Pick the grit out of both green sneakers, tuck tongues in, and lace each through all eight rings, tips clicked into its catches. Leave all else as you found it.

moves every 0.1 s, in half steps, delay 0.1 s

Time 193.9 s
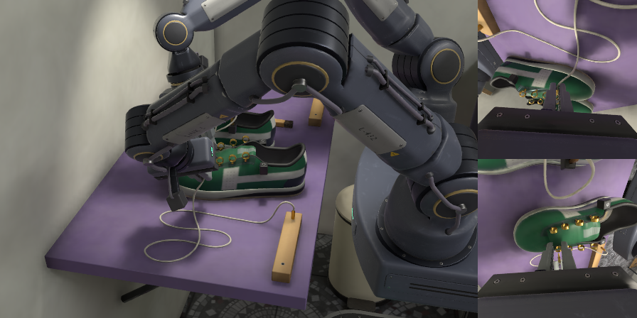C532 R482641478525595479595472487014e534552515 L481646463530574561405528513005e515555392

R502498502
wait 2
R502500502 L504502506
R504502502 L507504512
R506506500 L507504518504500500500
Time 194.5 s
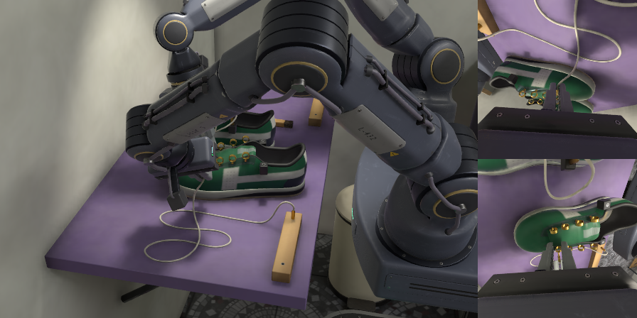C532 R482641478525595479595472487014e534552515 L482647464530574561405528513005e515555393

R506510500 L505500520506498500500
R506512498 L505498520508496499500
R506512498 L505498520510496499500
R506510498 L503498518512498499500
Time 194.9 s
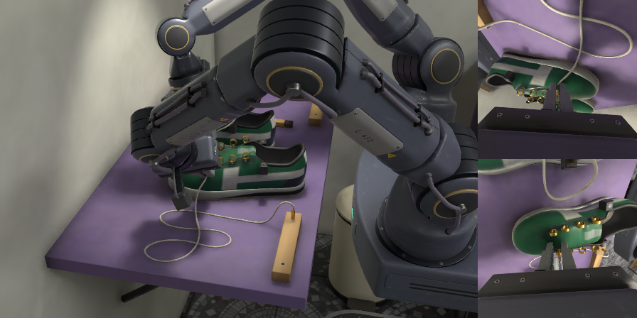C532 R483644478525595479595472487014e534553515 L483647468529571564405528513005e514556393

R504508500 L503498514510498499500
R504504500
hold
hold
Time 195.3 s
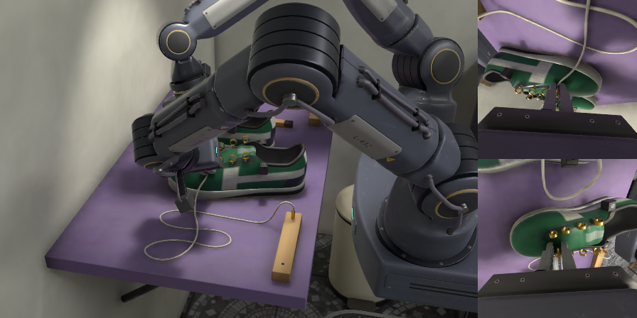C532 R483645477525595479595472487014e534553515 L483647470529567569405528513005e513558391

hold
R502498502500500500486
hold
hold
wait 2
